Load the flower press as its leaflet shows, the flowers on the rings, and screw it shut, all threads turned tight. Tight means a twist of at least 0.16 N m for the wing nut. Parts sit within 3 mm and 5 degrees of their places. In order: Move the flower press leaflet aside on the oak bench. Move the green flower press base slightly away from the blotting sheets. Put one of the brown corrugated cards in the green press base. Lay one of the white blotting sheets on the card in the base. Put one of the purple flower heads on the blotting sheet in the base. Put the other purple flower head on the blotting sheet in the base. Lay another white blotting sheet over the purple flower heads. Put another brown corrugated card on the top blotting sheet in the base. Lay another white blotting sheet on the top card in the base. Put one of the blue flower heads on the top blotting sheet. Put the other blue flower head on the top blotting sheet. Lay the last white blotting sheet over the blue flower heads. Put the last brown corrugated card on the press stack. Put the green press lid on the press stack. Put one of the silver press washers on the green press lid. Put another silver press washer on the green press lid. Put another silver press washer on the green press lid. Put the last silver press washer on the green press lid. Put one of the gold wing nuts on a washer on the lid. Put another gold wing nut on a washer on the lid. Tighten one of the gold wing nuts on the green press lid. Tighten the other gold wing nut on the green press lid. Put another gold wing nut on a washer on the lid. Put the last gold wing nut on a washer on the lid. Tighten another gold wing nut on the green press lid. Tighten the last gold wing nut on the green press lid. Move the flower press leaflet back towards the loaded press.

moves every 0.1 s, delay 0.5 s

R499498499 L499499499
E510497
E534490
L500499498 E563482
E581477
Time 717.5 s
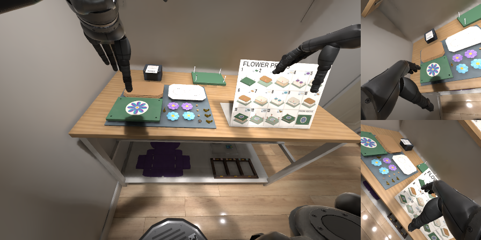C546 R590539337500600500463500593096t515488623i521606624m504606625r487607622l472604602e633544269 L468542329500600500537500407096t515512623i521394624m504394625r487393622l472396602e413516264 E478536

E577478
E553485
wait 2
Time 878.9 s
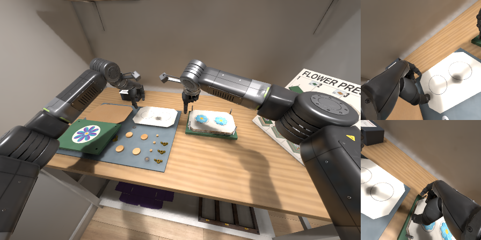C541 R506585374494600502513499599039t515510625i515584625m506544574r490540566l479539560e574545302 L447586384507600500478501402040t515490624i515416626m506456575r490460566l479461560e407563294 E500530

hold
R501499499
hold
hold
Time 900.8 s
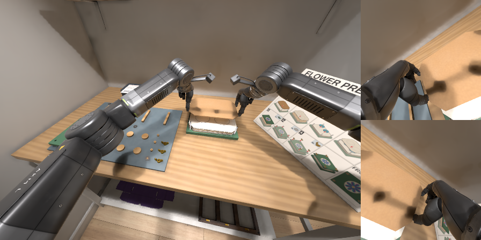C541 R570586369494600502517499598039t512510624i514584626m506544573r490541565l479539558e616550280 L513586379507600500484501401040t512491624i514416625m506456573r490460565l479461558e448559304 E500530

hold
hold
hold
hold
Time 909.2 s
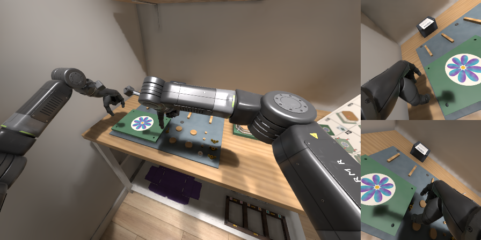C541 R485591353494600503533499594039t515509625i515584626m506543574r490540566l479539559e557546304 L423591375507600499467501406039t515490624i515416625m506456575r490460566l479461560e392569282 E500530

hold
hold
hold
L502498499
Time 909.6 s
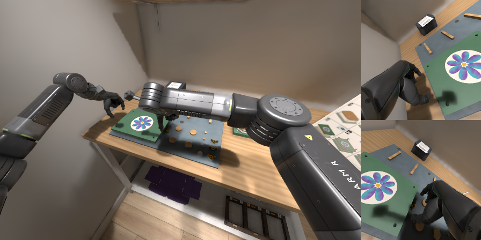C541 R485594353494600504533499594039t515509625i515584626m506543574r490540566l479539559e556548304 L422594375507600499467501406039t515490624i515416625m506456575r490460566l479461560e392570281 E500530

R502499499 L503498499
hold
L502498499
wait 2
R501504499 L501503499
R502510499 L502509499
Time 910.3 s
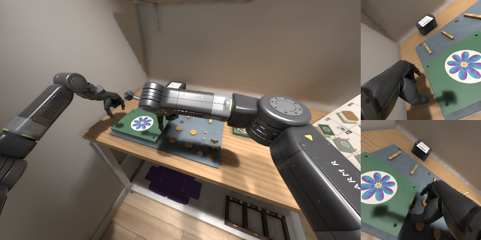C541 R485594353494600504533499594039t515509625i515584626m506543574r490540566l479539559e556548304 L422594375507600499467501406039t515490624i515416625m506456575r490460566l479461560e392570282 E500530

R502517499 L502516499
R502520499 L501519500
R501519499 L501517500
R501514499 L501513499
R501507499 L501507499
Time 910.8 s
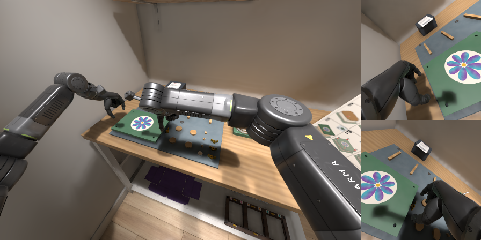C541 R485594353494600504533498594039t515509625i515584626m506543574r490540566l479539559e556548304 L423594375507600499467501406039t515490624i515416625m506456575r490460566l479461560e392571282 E500530

R501502499
hold
hold
hold
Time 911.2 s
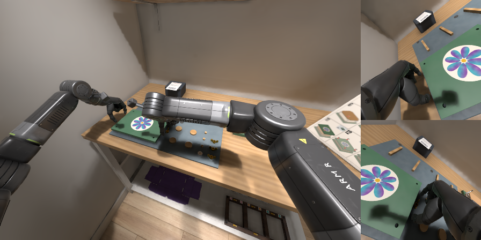C541 R486602353494600504533499594039t515509625i515584626m506543574r490540566l479539559e557552304 L423602375507600499467501406039t515490624i515416625m506456575r490460566l479461560e392574281 E500530

R498499500e496497500 L503499498
R496499501 L506499497
R494498502 L508499496
R493498501 L508498496
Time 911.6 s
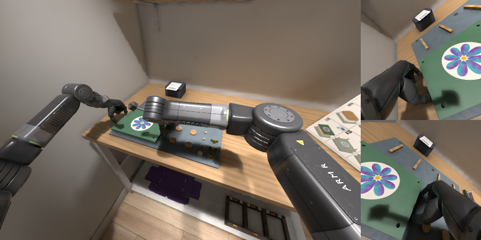C541 R486604353494600504533499594039t515509625i515584626m506543574r490540566l479539559e557554304 L423604375507600499467501406039t515490624i515416625m506456575r490460566l479461560e392575280 E500530

R493499501 L508498496
R493499501 L509498496t502501501
R494498500i502501500 L509498497
Rt505499500 Lt505501501e501497502
R495498499500499501500t507499500
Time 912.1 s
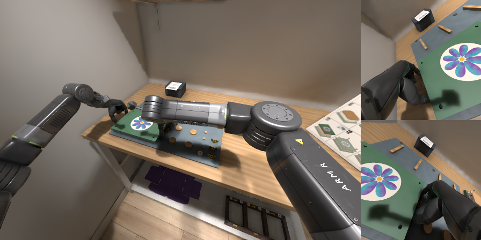C541 R484604353494600504533499594039t515509625i515584626m506543574r490540566l479539559e555553304 L424604374507600499467501406039t515490624i515416625m506456575r490460566l479461560e392575280 E500530

Rt508499500 Lt506500501i503500501
R495493499 L508493498t507500501
R495486499t509499500i504501500 L508486498t508500500i504500500
R495474499t510499500 L508475498t505500500i503504500m500500499r500500499
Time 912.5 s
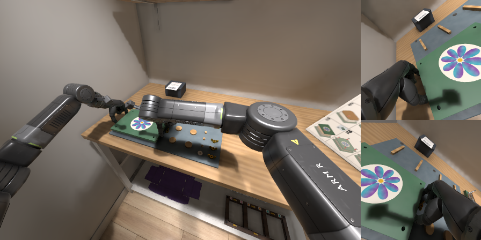C541 R483604354495600503534499594039t510510624i513584625m506543574r490540566l479539559e553553304 L425604374506600499468501405040t511491624i513416625m506456575r490460566l479461560e391575280 E500530

R497465498i504500501 L511466498t504497500i503507500m500500497r500500497l500500498
R506459500t511499501i505500501 L519459498t504496500l500500497
R518460503500498501500t512499501e516479498 L530461499500501499500t504497500i502504500m500500497r500500497
R533472507500497501500e531485498 L546472501500500499500i503503500m500500497r500500497l500499498
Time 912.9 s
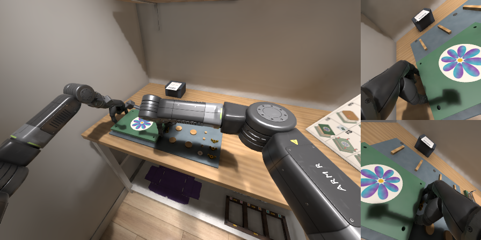C541 R483604354495600503534499594039t510510624i513584625m506543574r490540566l479539559e553553304 L425604374506600499468501405040t511491625i513416625m506456575r490460566l479461560e391574280 E500530

R545485510500496501500t512499500e542494497 L558486503500499500500t505499500i503502500r500499498
R551494511500496501500i504501500e546503496 L564494503500499500500
R553495511500496501500e547503493 L565495503500499499500m500500501r500500501l500500501
R552496510500496501500t511500500e546503490 L564496502500499499500i502502501
